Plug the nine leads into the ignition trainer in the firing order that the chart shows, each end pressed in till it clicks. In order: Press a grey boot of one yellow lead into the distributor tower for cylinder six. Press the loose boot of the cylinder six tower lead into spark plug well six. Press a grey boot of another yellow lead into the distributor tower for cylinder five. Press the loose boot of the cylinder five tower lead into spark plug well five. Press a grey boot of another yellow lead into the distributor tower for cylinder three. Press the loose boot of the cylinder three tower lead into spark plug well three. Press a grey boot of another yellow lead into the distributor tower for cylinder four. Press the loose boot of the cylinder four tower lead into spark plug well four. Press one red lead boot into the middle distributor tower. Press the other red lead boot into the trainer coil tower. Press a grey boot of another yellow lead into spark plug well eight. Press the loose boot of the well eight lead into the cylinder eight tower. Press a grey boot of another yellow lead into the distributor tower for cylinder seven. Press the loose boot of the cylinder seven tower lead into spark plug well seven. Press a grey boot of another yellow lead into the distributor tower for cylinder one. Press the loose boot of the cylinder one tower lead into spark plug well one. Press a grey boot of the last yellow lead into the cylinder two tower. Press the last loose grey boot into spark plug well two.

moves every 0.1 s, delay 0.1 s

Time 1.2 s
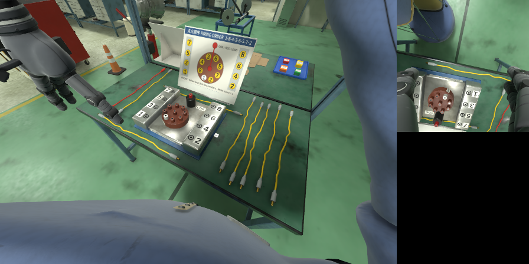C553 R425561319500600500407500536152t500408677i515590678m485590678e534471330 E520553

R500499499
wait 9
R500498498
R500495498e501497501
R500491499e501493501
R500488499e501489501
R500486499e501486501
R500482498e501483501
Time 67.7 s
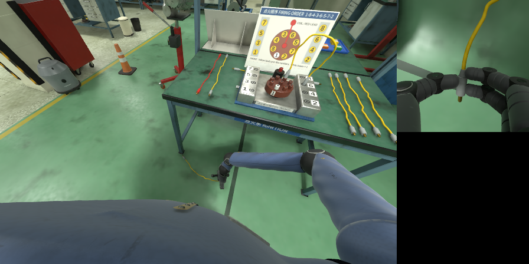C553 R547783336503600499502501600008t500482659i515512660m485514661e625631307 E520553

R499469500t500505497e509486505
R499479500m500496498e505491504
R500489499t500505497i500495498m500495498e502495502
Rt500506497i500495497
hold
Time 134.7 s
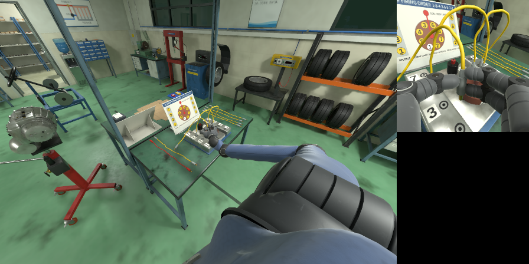C540 R523679481492527596599492511007t500483659i515511661m485514660e628626352 E460539

R502513551511501503500e465533505
R501514546512501504500e460536504
R499514540513501505500e456536504
R498514531509501504500
R498510522e471520502
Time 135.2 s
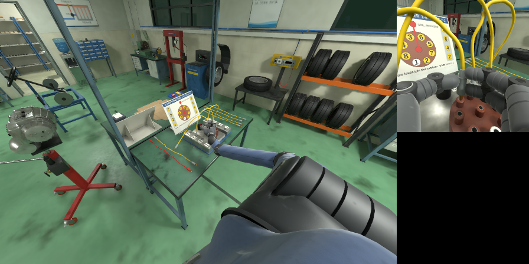C540 R524686505492509599600496508007t500483659i515511661m485514660e612640354 E460539

R499504511e483512499
R500500502
hold
hold
hold
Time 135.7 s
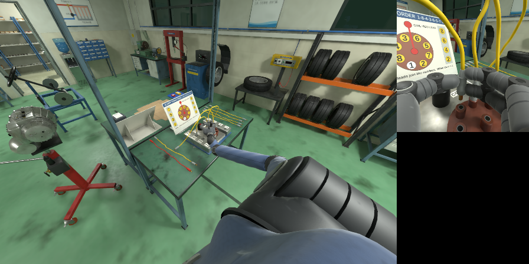C540 R524690512493506600600497508007t500483659i515511661m485514660e605645354 E460539

hold
hold
R501497498
hold
hold
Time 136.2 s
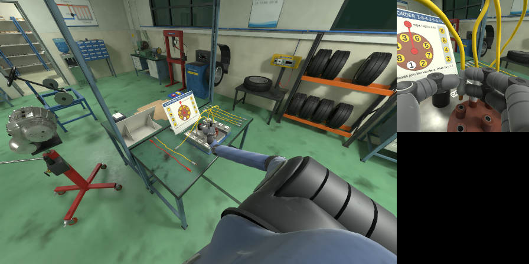C540 R524690511493506600600497507007t500483659i515511661m485514660e605645354 E460539

hold
hold
hold
hold
hold
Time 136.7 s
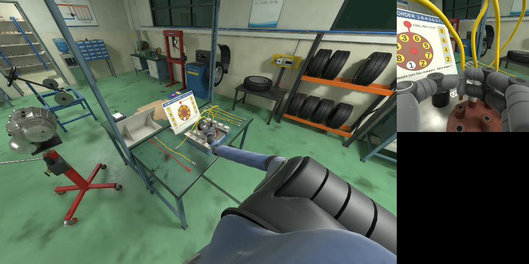C540 R524690512493506600600497507007t500483659i515511661m485514660e605645354 E460539

hold
R501500498499500501500
R502502497498500501500
R502502496498500501500
R501502497498500501500
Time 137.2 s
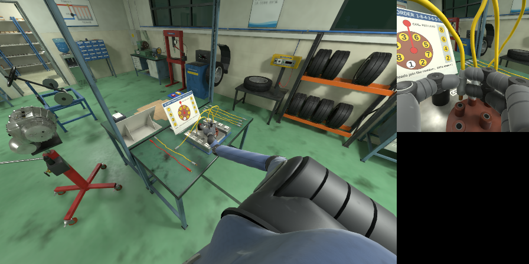C540 R525692511493508599600498507007t500483659i515511661m485514660e606645353 E460539

R500503498
R500504498
R499504498
R500503499
R500501499
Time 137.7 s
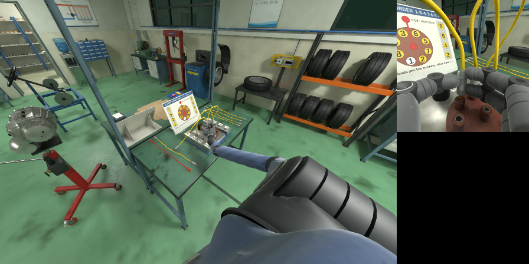C540 R525695511493509599600499508007t500483659i515511661m485514660e605646353 E460539

hold
hold
R501502499
R500506499
R500508498
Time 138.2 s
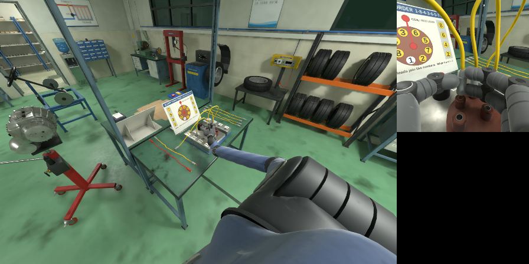C540 R525695511493509599600499508007t500483659i515511661m485514660e604647353 E460539

R500509498
R500509499
R500510499
hold
hold
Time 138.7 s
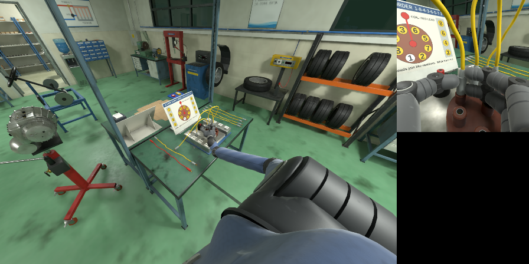C540 R525698512493508599600499508007t500483659i515511661m485514660e602649353 E460539

R501501499e500498503
R501498499e502496503
R500497499
hold
hold
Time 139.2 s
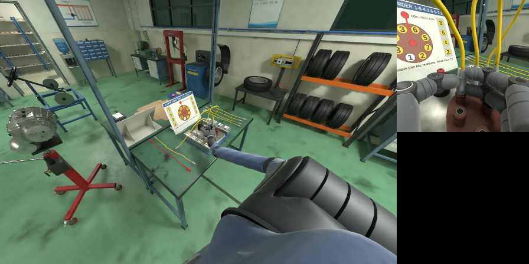C540 R525698511493509599600499508007t500483659i515511660m485514660e603648353 E460539

hold
Rt500510494i500492496m500491496
Rt500499500i500499500m500499500
Rt500498500i500501500m500501500
Rt500497500i500503500m500503500
R500497499t500496500i500505500m500505500
Rt500493500i500511500m500508500
Rt500493500m500507500
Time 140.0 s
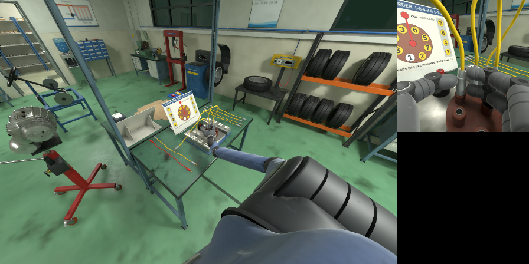C540 R525698511493509599600499508015t500479659i515515661m485517660e603648352 E460539

Rt500497500
Rt500501500
hold
R500497493t500501499
R501496483
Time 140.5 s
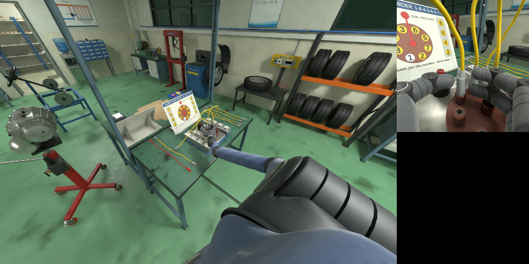C540 R525698510493509599600499508025t500475659i515523661m485523661e604647352 E460539

R502492471499500499500
R502489460496501498500e527489490
R496488455492502497500e526487492
R486492453489503496500e518491494
R477495454487503497500e509497495
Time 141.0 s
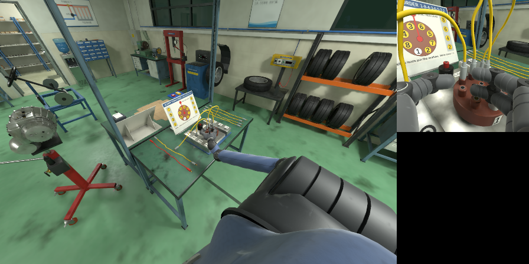C540 R524694492495518598600496506025t500475658i515523661m485523661e615643348 E460539

R472498455486503498500e502503495
R469499458486503499500e496507496
R466499460485503501500e490512496
R461497467484506503500e476520498
R455495475484511505500e455528505
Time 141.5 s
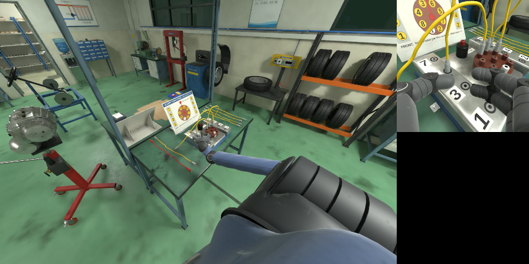C540 R508695470500544590600497501025t500475658i515523661m485523661e615645346 E460539

R453493484485515507500e439530512
R457494492487517507500
R459495496488517507500
R460496498489516507500
R462497498490516507500
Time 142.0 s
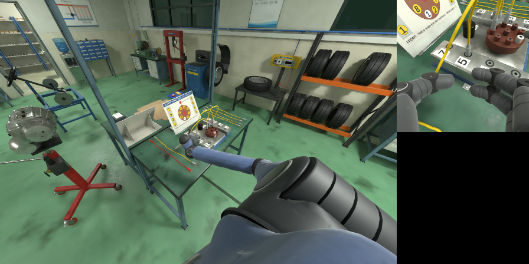C540 R486694464516565574596507473025t500475658i515523661m485523661e588654356 E460539

R462498498491517506500
R458501499491519507500
R453504500491521508500
R450509500491523508500
R450511501491524507500
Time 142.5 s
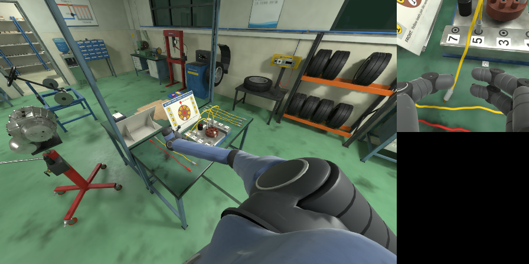C540 R461697464531580552576513436025t500475658i515523661m485523661e548650371 E460539

R457517502492525504500
R466524503493527502500
R482529505493524500500
R498532505494520499500e435493488
R509530504497513499500e451495488
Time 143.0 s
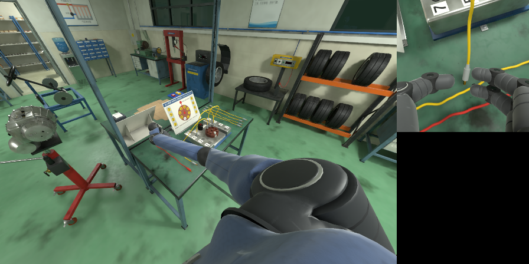C540 R448712466546586522538503408025t500475658i515523661m485523661e509645370 E460539

R511524502499505499500e466499488
R509516500e480502490
hold
R502499499
R502497500501500500500
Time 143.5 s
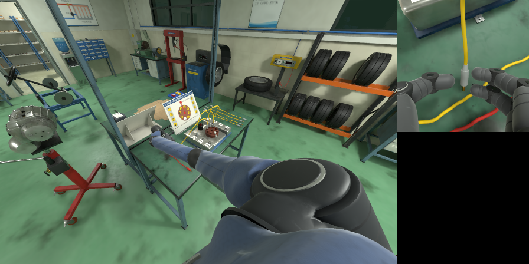C540 R450720466548586519534501406025t500475658i515523661m485523661e501645367 E460539

hold
R502500499
R504505498501501499500
R507509498e484500493
R508511499e480500491
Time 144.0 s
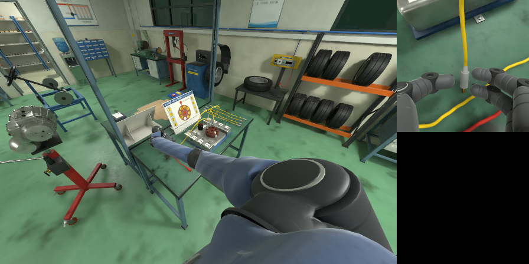C540 R452722466548585519533502406025t500475658i515523661m485523661e500645367 E460539

R507510500500501500500e481499491
R506507500e484499493
R504503499e488499495
hold
hold
